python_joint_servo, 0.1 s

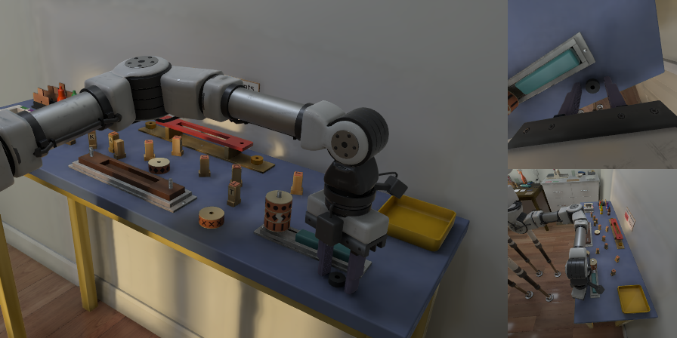R joints -9 98 89 94 82 89 -77, 666 -337 16, 0 -2 -100, -14 -99 2, 42. Torso joints 523. Camera 135 -619 475, 68 59 -44, 67 -74 5
arm.servo_j([-0.159, 1.711, 1.560, 1.634, 1.429, 1.557, -1.340])
arm.gripper.move(0.042)
torso.move(0.523)

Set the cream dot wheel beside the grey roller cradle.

arm.servo_j([-0.158, 1.727, 1.545, 1.631, 1.412, 1.571, -1.341])
